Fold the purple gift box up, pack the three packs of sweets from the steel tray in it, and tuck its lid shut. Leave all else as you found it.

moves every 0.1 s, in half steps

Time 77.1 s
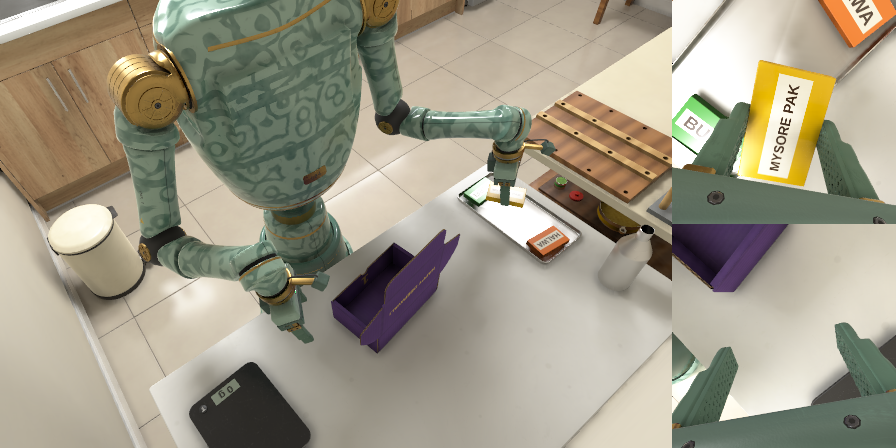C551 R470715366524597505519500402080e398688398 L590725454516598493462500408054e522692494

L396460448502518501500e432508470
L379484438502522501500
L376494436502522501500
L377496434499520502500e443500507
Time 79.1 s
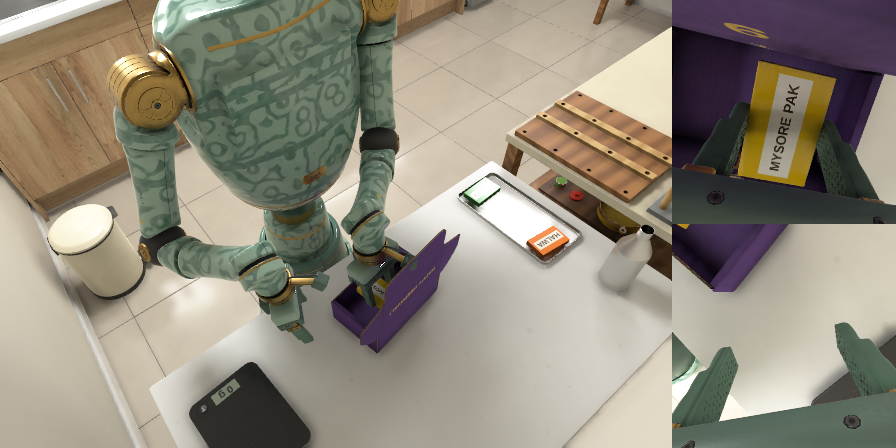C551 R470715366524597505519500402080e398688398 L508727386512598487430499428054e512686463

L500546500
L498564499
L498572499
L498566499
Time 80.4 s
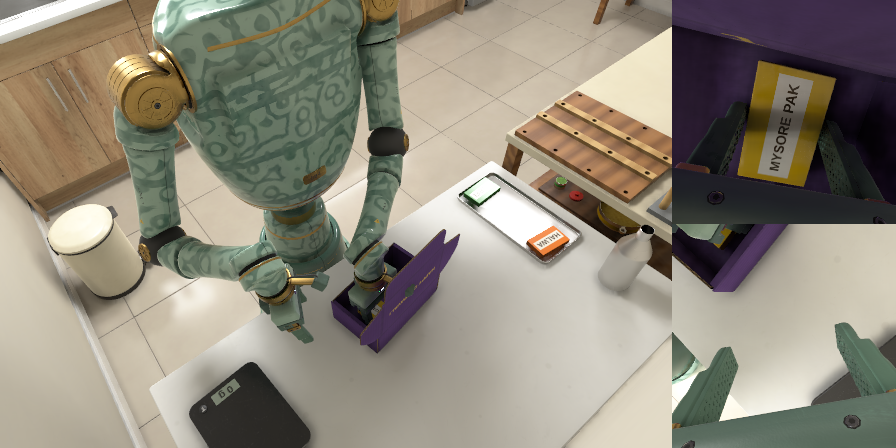C551 R470715366524597505519500402080e398688398 L507749385512598488430500428059e517686462

hold
hold
hold
L500466500
L499428502
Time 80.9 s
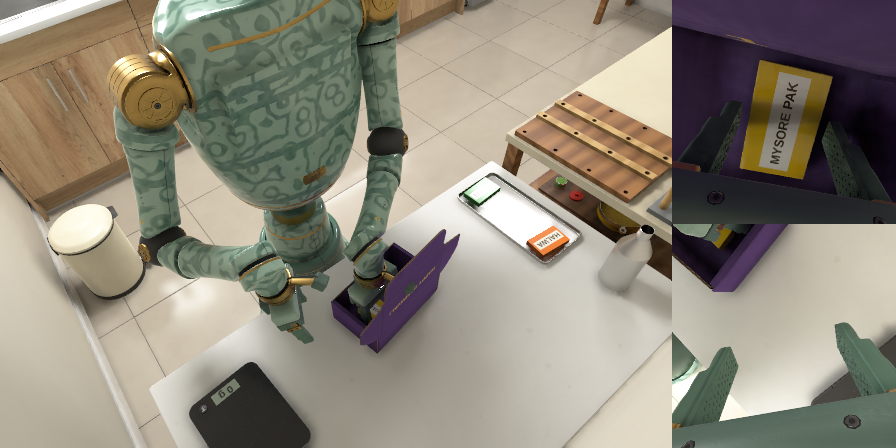C551 R470715366524597505519500402080e398688398 L507744385512598488430500428066e517686462

L501394503500498500500
L508380509500496500500e473504503
L535402539500488500500
L563436571501480498500
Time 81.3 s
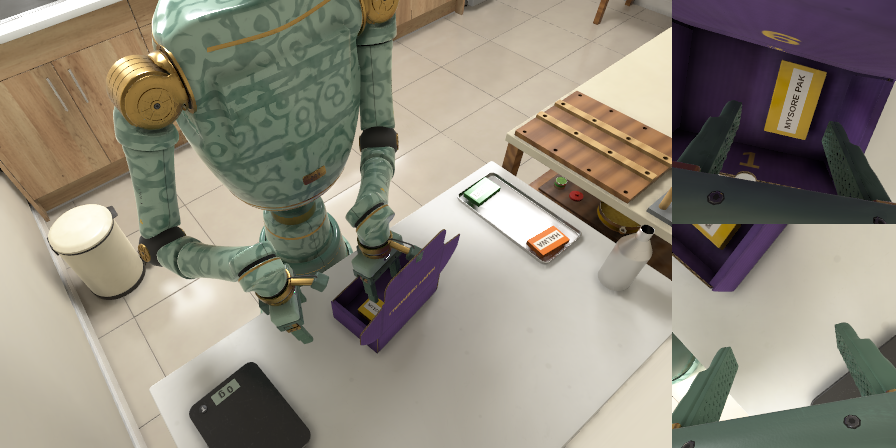C551 R470715366524597505519500402080e398688398 L510725389512598488433499426066e512688466

L582468595503474499500
L590488605503472499500e503520580
L592498606501472498500e513516581
L594500605501472498500e513512579
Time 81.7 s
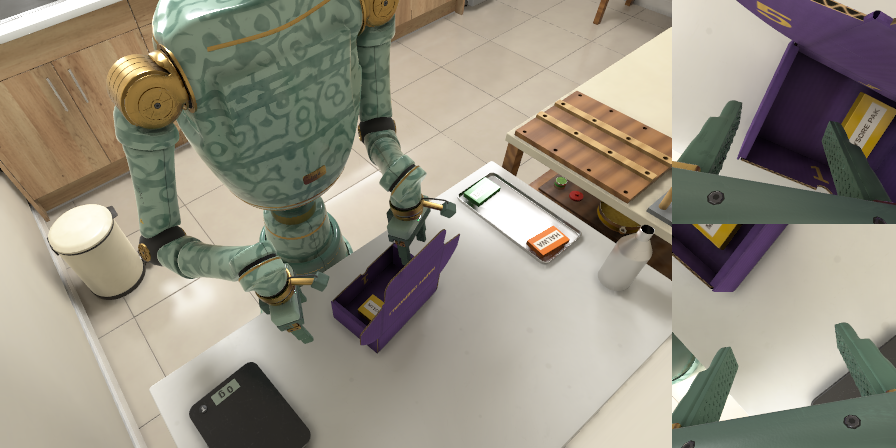C551 R470715366524597505519500402080e398688398 L531721412515598491451499413066e512692482

L593500607503470499500e510508575
L590500605503466499500e510502570
L589506606501452498500e506498566
L591514607501438498500e499498557
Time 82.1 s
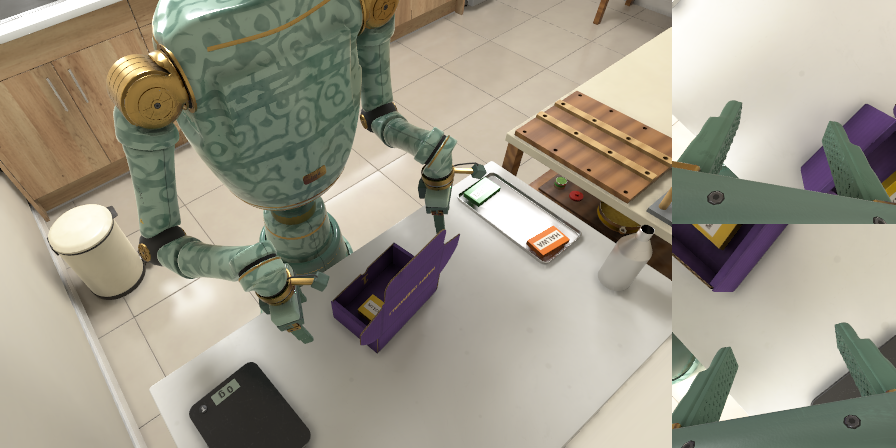C551 R470715366524597505519500402080e398688398 L550722434516599496479499402066e514693497

L587518605501428498500e494498543
L587520605501420498500e492498530
L587522605501418498500e496498519
L582522602501420498500e501498510
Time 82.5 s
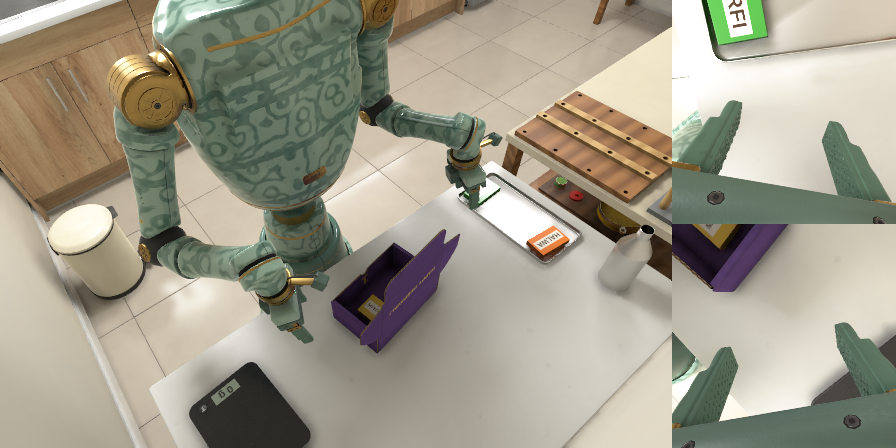C551 R470715366524597505519500402080e398688398 L568727456516599506535500406066e513692504

L568518587501432498500e507498504
L550514566501448498500e510500499
L528508535501470498500e506500497
L511502513
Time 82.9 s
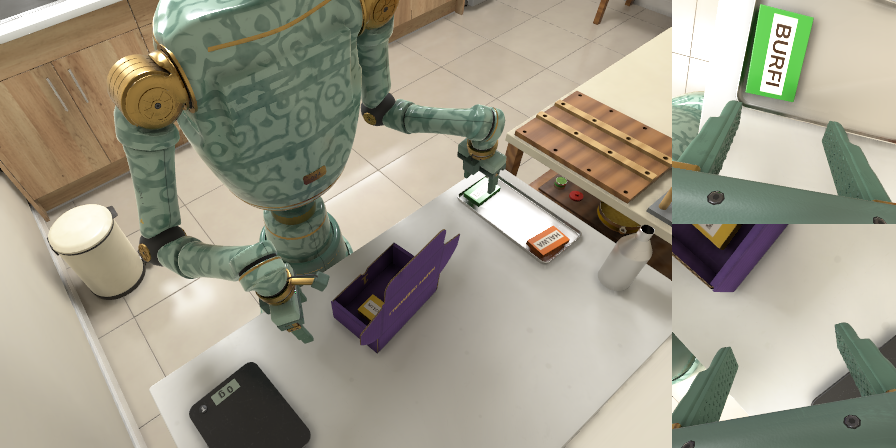C551 R470715366524597505519500402080e398688398 L577729468513599511563500422066e514692505

hold
hold
L514514515
L528532532
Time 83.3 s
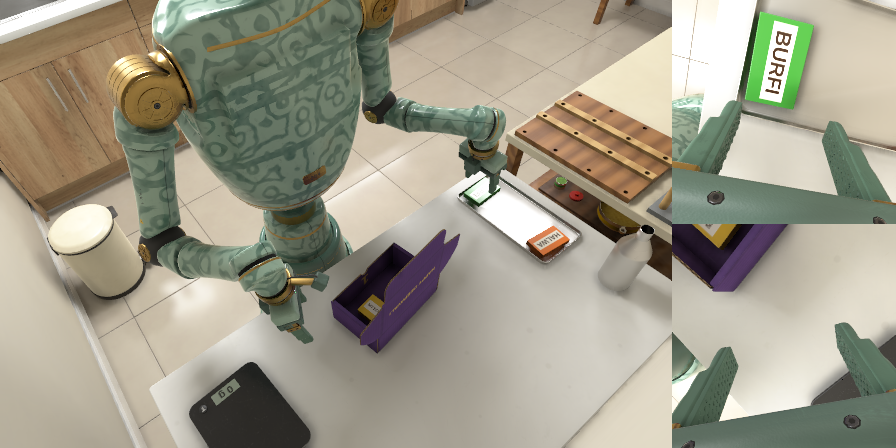C551 R470715366524597505519500402080e398688398 L579731470514598511563500422066e515692506

L535546543
L535556543
L524560527
L507556511
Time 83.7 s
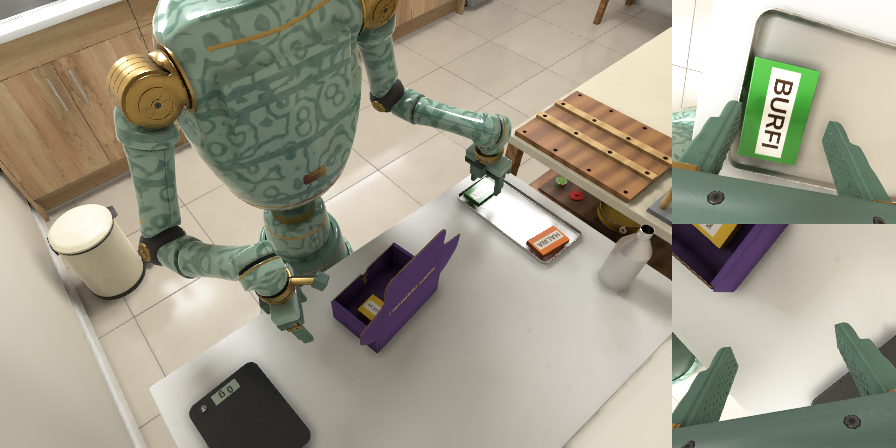C551 R470715366524597505519500402080e398688398 L585744477513598511563500422066e520689515

L501540503
L500522500
L503508495
L506502490e511498497
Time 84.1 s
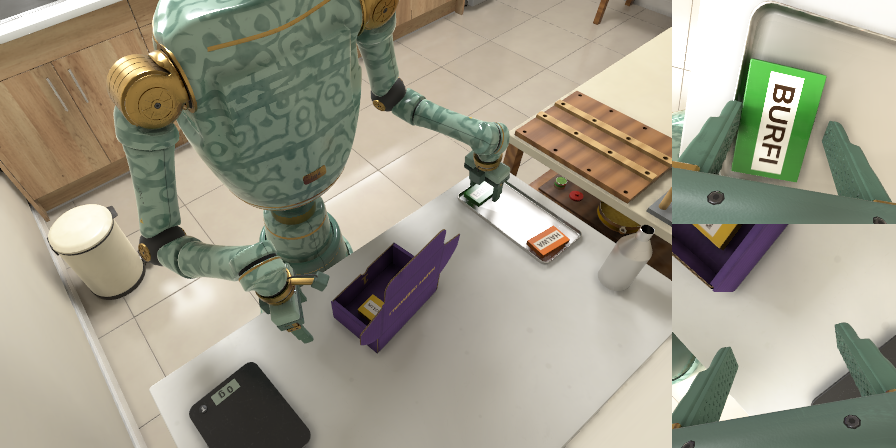C551 R470715366524597505519500402080e398688398 L586748477514598511563500422066e521689515

L507500488
L508500491
L505502496
L501506498
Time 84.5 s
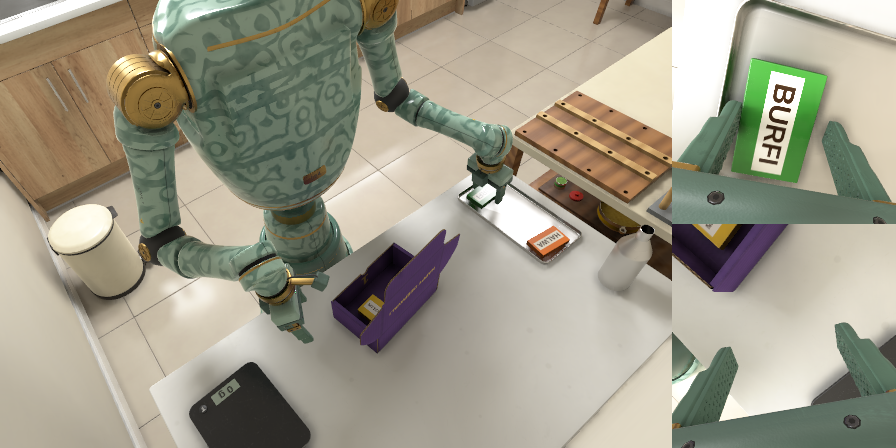C551 R470715366524597505519500402080e398688398 L587749475514598511563500422066e523689514

L500506500
hold
L500500500
L500500500500500500497
hold
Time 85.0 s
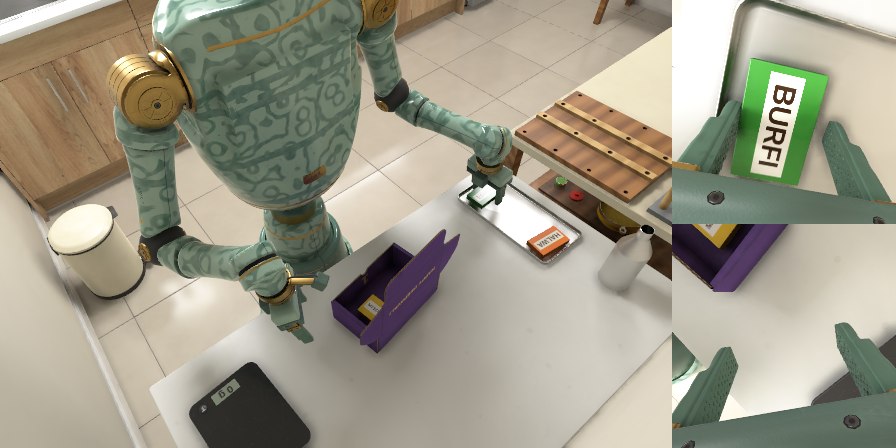C551 R470715366524597505519500402080e398688398 L587749475514598511563500422063e523689514

L500500500500500500497
hold
L498500499500500500497
hold
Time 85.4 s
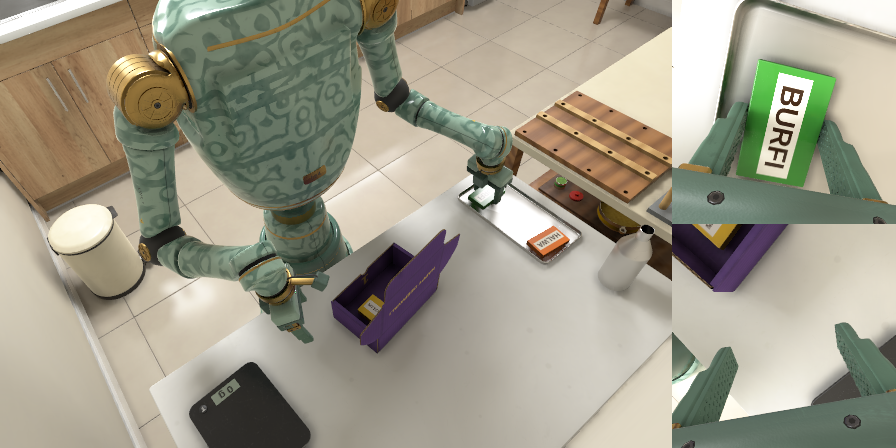C551 R470715366524597505519500402080e398688398 L587749475514598511563500422057e523689514

L500498500500500500497
hold
L500498500500500500497
hold
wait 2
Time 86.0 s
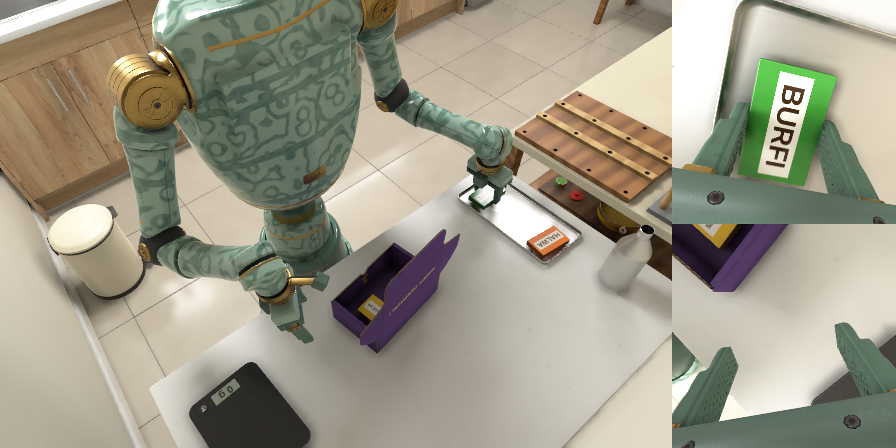C551 R470715366524597505519500402080e398688398 L587749475514598511563500422054e523689514

L499490502
L499476502
L500448500
L498422496500502500500
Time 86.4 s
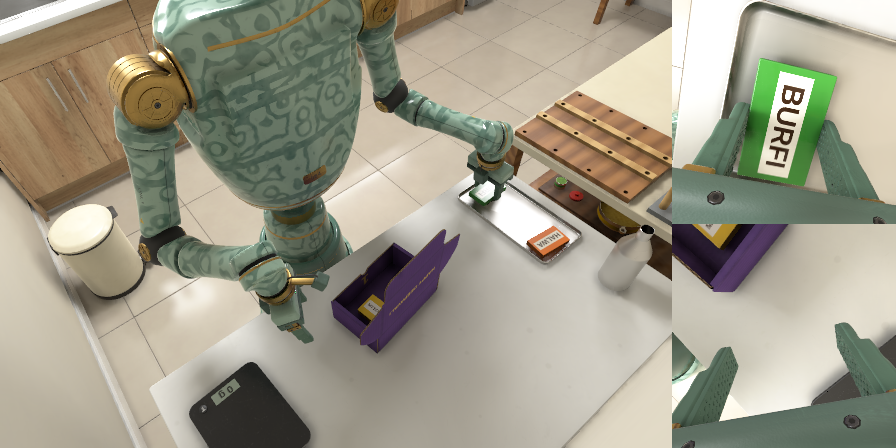C551 R470715366524597505519500402080e398688398 L587744475514598511563500422054e522689513

L487400483500510500500e489508475
L469394466500522500500e483512461
L445422439500542500500e476512461
L422460414502558501500e475508474
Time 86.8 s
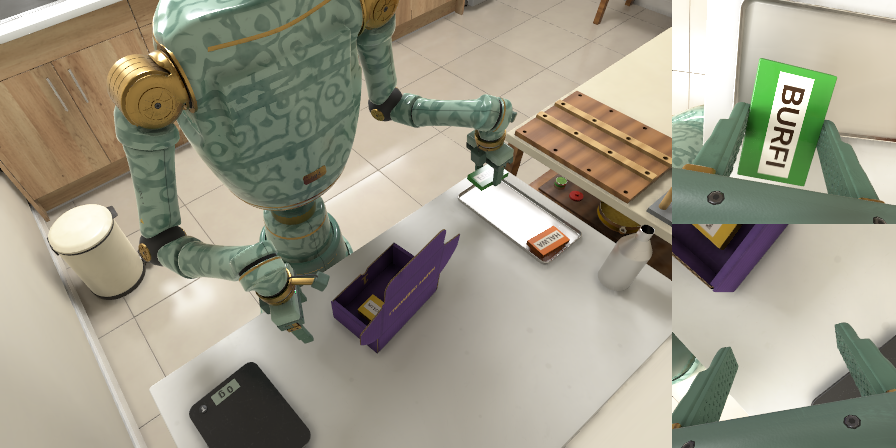C551 R470715366524597505519500402080e398688398 L580724467516598508548499412054e518691507

L412484401502566501500e480504486
L406494398501568503500e487502486
L405498397499568502500e496502484
L406498395499568502500e502504476
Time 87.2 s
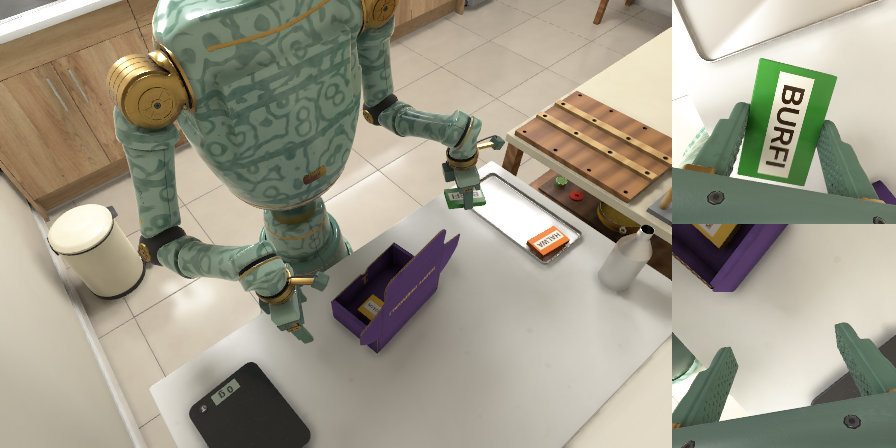C551 R470715366524597505519500402080e398688398 L561722446518598501502500400054e515692504

L405500392499564502500e506504462
L407504393499560502500e507502451
L407508393499554502500e507500444
L408512394499546502500e507498435
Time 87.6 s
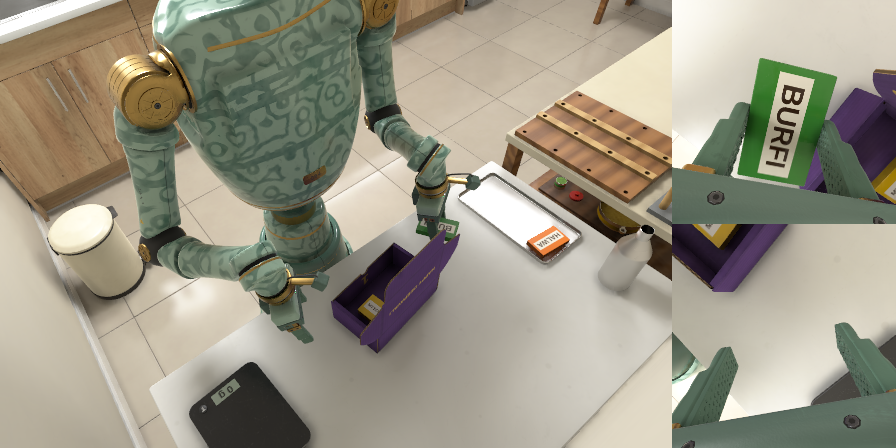C551 R470715366524597505519500402080e398688398 L542723424516598493459501409054e517693494

L409514393499542502500e507496428
L415516396499540502500e506492425
L430512414499534502500e506490437
L448508438497524501500
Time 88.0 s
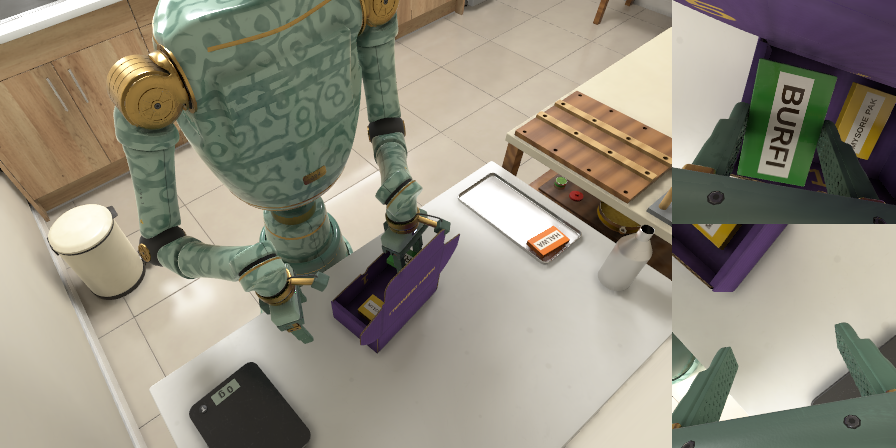C551 R470715366524597505519500402080e398688398 L524726403513599490435501424054e518691479

L471504467497514501500
hold
hold
hold
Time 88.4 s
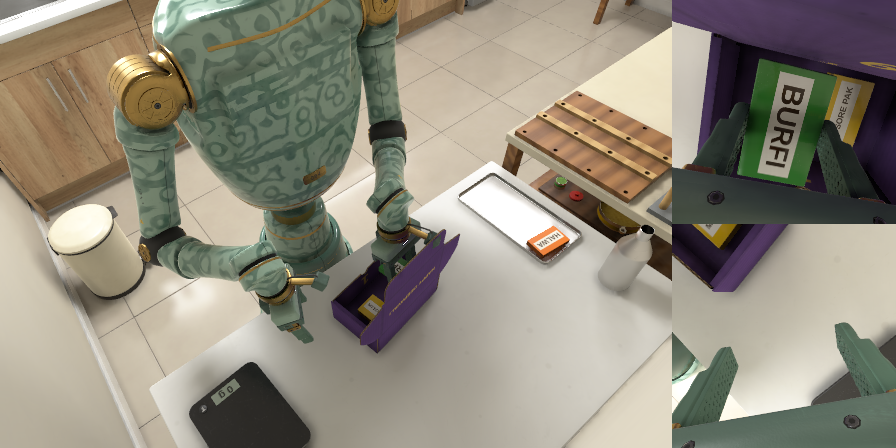C551 R470715366524597505519500402080e398688398 L521726399513598488430500428054e518690476

L499522502
L499546502
L501564503
L500570504
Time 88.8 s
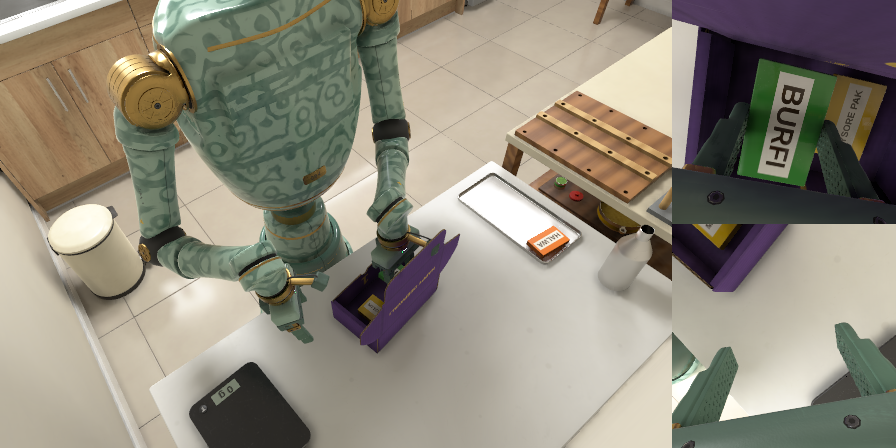C551 R470715366524597505519500402080e398688398 L520735399512598488431500428054e521690477

L500568504
L498556503e517496503
L499538502
L500522500
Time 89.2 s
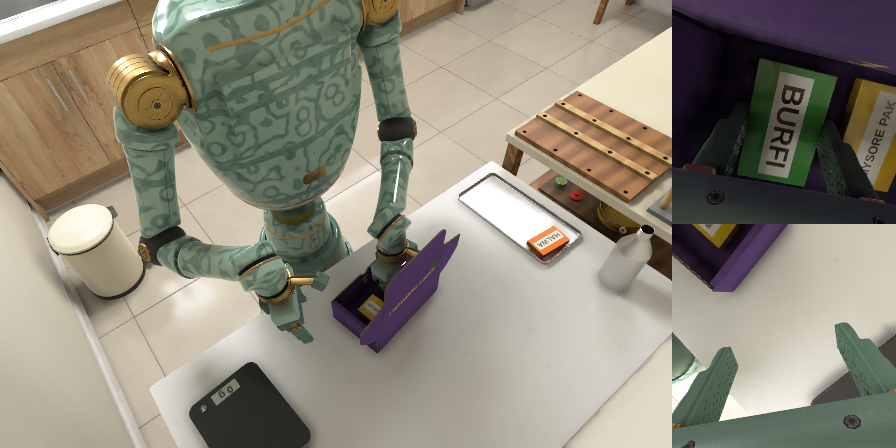C551 R470715366524597505519500402080e398688398 L520747399513598488431500428054e524690478

L499512502
L499504502500500500512
hold
hold
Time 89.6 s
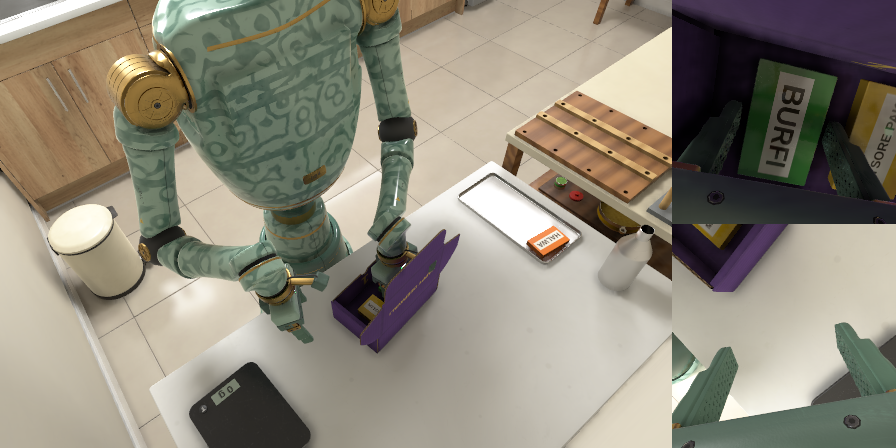C551 R470715366524597505519500402080e398688398 L520749400512598488431500428066e524690478

hold
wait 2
L500464500
L500426500
L501392503
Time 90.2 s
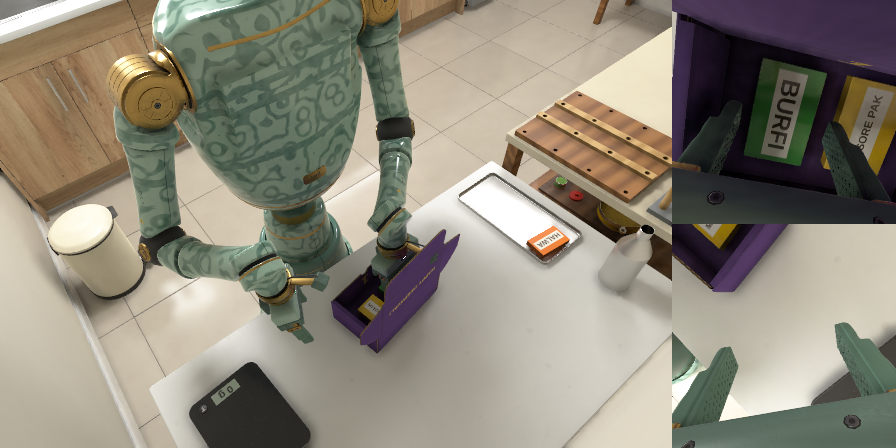C551 R470715366524597505519500402080e398688398 L520739400512598488430500428066e523690478

L509378512500496500500e464506495
L539404545500484500500e467508518
L570438579503472499500e476510546
L589472602503464499500e489510567
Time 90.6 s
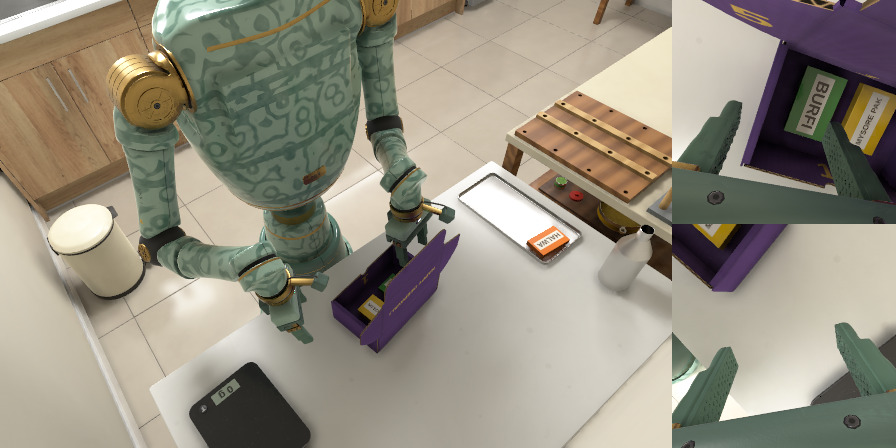C551 R470715366524597505519500402080e398688398 L530721411513599489441499419066e516692483

L593492607501460498500e501506574
L603500598501456498500e512502564
L616504580501450498500e523498541
L631512549503444499500e537494503
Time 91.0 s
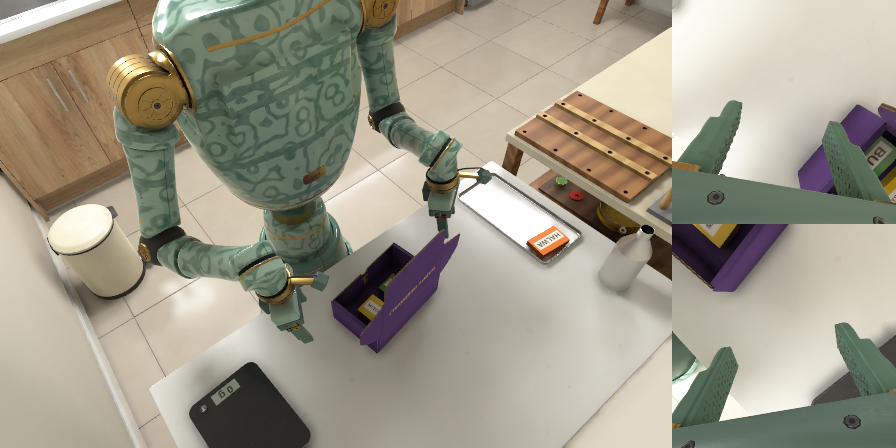C551 R470715366524597505519500402080e398688398 L550721428516598493467499406066e519692496

L637518518503440499500e552490470
L642520501501436498500
L643520496499436497500
L643518496499436497500
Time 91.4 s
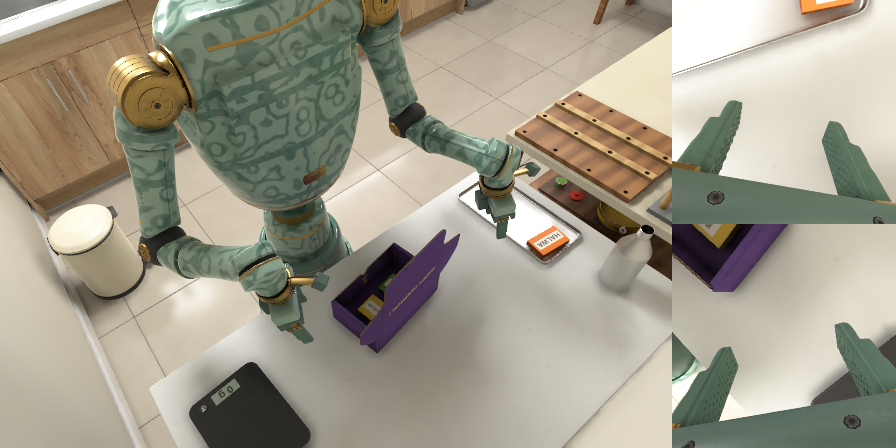C551 R470715366524597505519500402080e398688398 L583726430516599503516500401066e531689488

L635516497499438497500
L615514497498448499500e575460458
L586510499499462497500
L548504500499478497500
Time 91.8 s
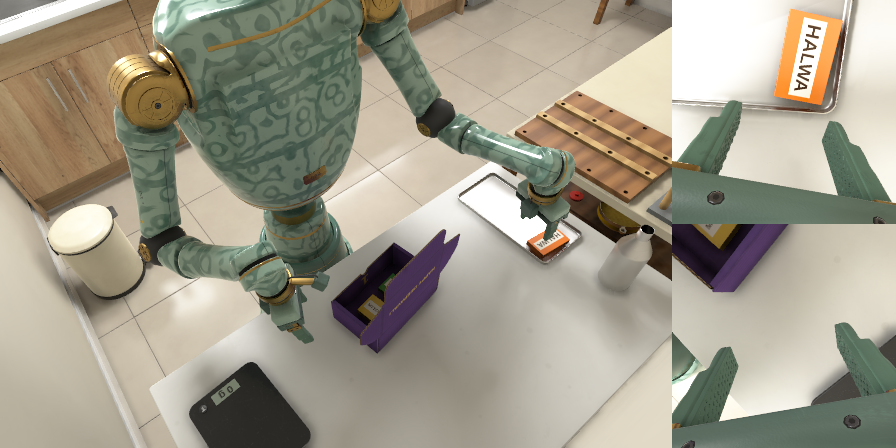C551 R470715366524597505519500402080e398688398 L604730430514599509549501413066e546681478

L516498500
hold
hold
L519516506
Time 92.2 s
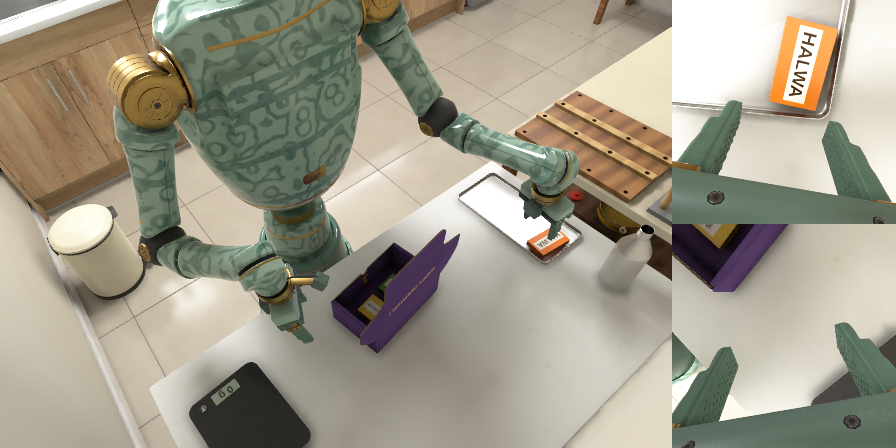C551 R470715366524597505519500402080e398688398 L605730429515599509550500413066e547681477

L540534511
L549548514
L549556514
L532558512
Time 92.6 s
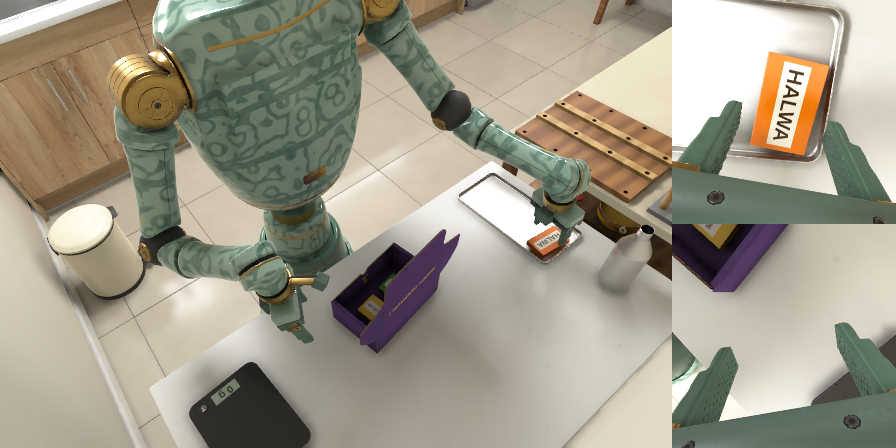C551 R470715366524597505519500402080e398688398 L615741433515599509550501413066e554676477

L513554505
L502540501
L500520500
L498508503
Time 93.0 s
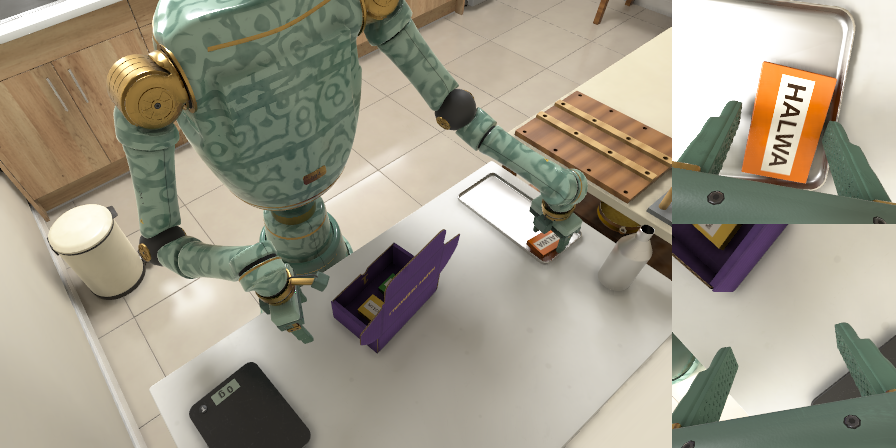C551 R470715366524597505519500402080e398688398 L616748433515598509550500413066e556674474

L496504507
L494502510
L494502510
L496504507
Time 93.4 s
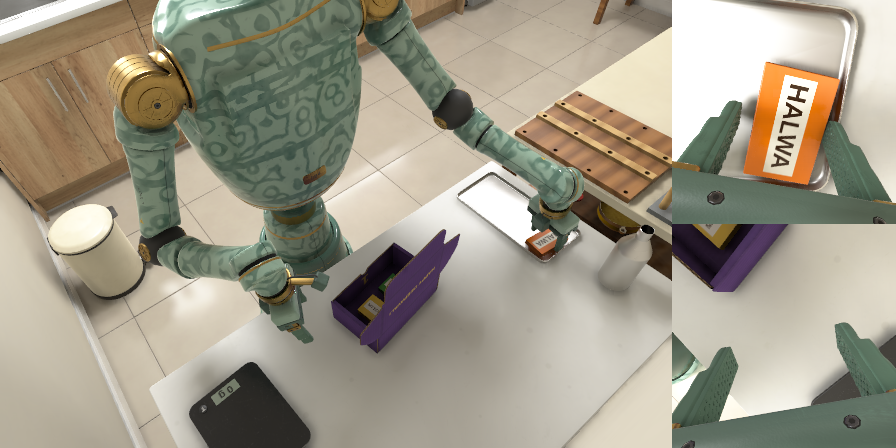C551 R470715366524597505519500402080e398688398 L615748434515598508550499413066e555675476

L498508503
L499506502
L498504499
hold
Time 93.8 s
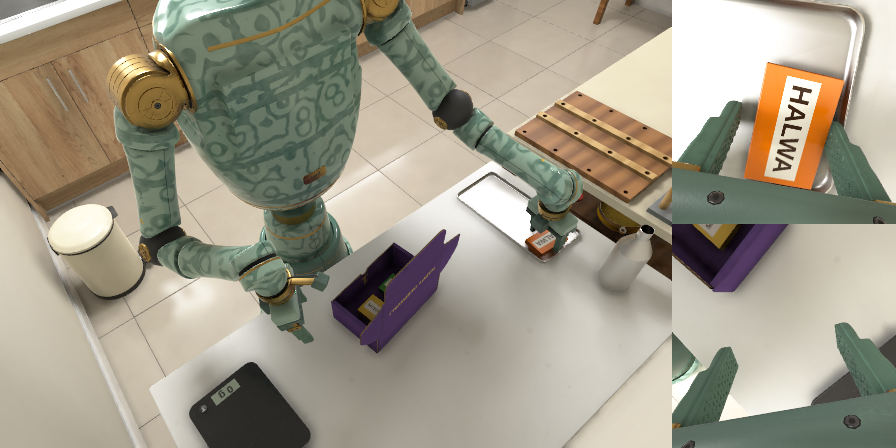C551 R470715366524597505519500402080e398688398 L615750434515599509550500413066e555675476

L500498500500500500497
hold
L500498500500500500497
hold
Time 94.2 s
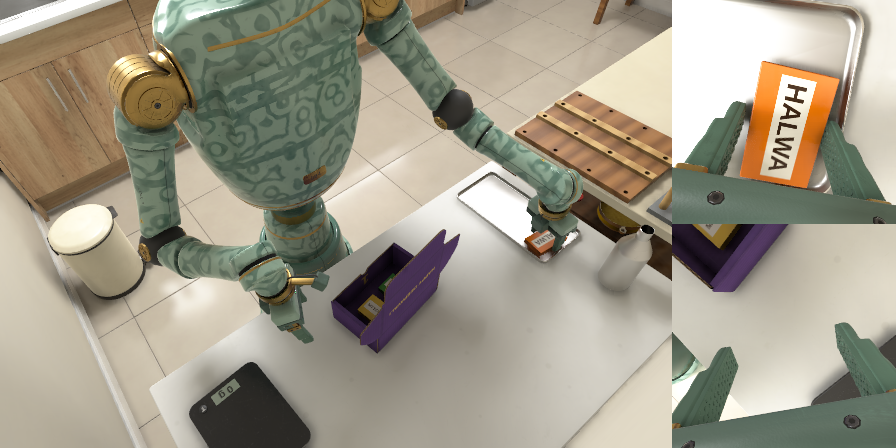C551 R470715366524597505519500402080e398688398 L615749434515599509549500413060e555675476

L500500500500500500497
hold
L499500502500500500497
hold
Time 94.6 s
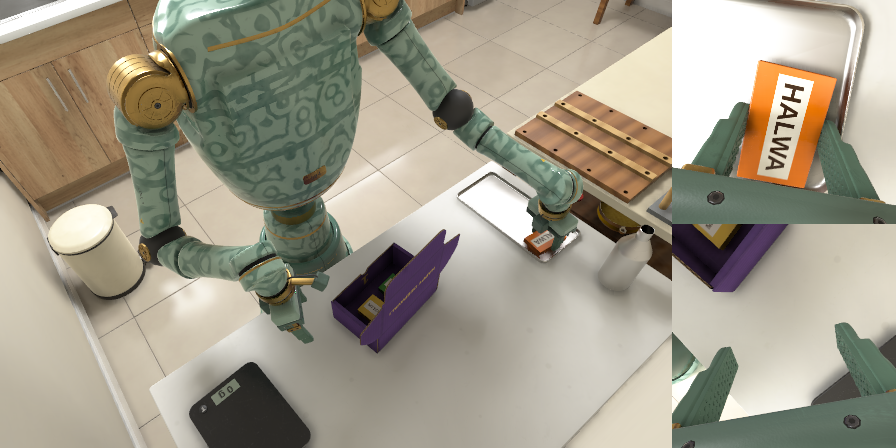C551 R470715366524597505519500402080e398688398 L615749434515599509549500413055e555675476

L499498502500500500497
hold
hold
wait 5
L500488500
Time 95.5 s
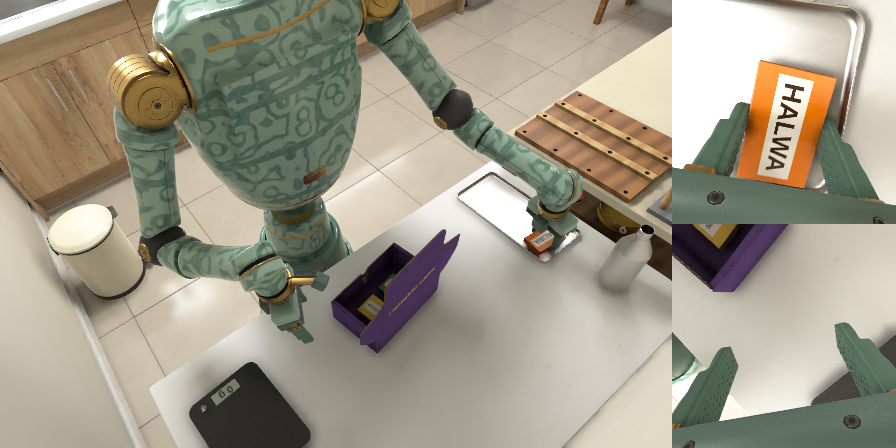C551 R470715366524597505519500402080e398688398 L615749435515599509549500413054e555675476

L500474500
L500450500
L497426498
L485404498500506500500e489514519
